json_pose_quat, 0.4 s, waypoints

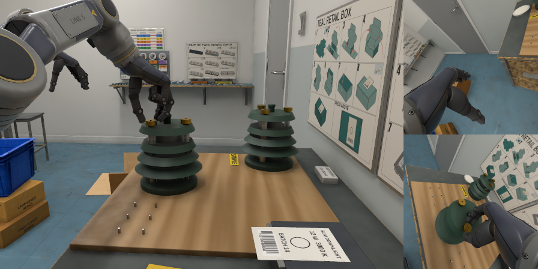R 408 -226 192, -1 0 -100, 99 -17 -1, 26, tips 16 27 124, 24 68 125, 7 69 125, -10 42 58, -22 41 52. L 435 274 224, 0 0 -100, -100 0 0, 96, tips 15 12 123, 21 -106 124, 4 -106 125, -13 -107 122, -28 -104 102. Base. Camera 1 -786 321, 69 68 -25, 70 -72 0
{"right": {"position": [0.408, -0.226, 0.192], "rotation": [0.001, -0.764, -0.645, 0.003], "gripper": 0.026, "thumb": [0.016, 0.027, 0.124], "index": [0.024, 0.068, 0.125], "middle": [0.007, 0.069, 0.125], "ring": [-0.010, 0.042, 0.058], "little": [-0.022, 0.041, 0.052]}, "left": {"position": [0.435, 0.274, 0.224], "rotation": [0.001, 0.707, -0.707, -0.001], "gripper": 0.096, "thumb": [0.015, 0.012, 0.123], "index": [0.021, -0.106, 0.124], "middle": [0.004, -0.106, 0.125], "ring": [-0.013, -0.107, 0.122], "little": [-0.028, -0.104, 0.102]}, "base": [0.000, 0.000, 0.000]}

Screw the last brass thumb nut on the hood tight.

{"right": {"position": [0.406, -0.227, 0.191], "rotation": [0.003, -0.468, -0.884, 0.001], "gripper": 0.027, "thumb": [0.016, 0.026, 0.125], "index": [0.023, 0.068, 0.125], "middle": [0.006, 0.068, 0.125], "ring": [-0.010, 0.041, 0.064], "little": [-0.021, 0.039, 0.058]}}
